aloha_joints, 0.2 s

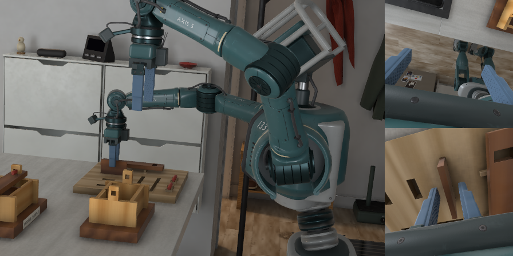R joints 97 39 -105 53 -79 85 14, 597 -358 975, 0 0 -100, 0 -100 0, 30. L joints -12 138 38 82 137 -109 22, 378 335 1313, 0 0 -100, 0 -100 0, 110. Torso joints 404. Base. Camera 124 1651 1545, 11 -97 -21, -99 -12 7
[-0.208, 2.404, 0.656, 1.439, 2.386, -1.906, 0.391, 1.00, 1.700, 0.675, -1.841, 0.930, -1.374, 1.485, 0.237, 0.28, 0.404, 0.000, 0.000, 0.000]

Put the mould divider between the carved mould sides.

[-0.208, 2.404, 0.656, 1.440, 2.385, -1.906, 0.391, 1.00, 1.684, 0.676, -1.842, 0.932, -1.378, 1.468, 0.238, 0.28, 0.404, 0.000, 0.000, 0.000]
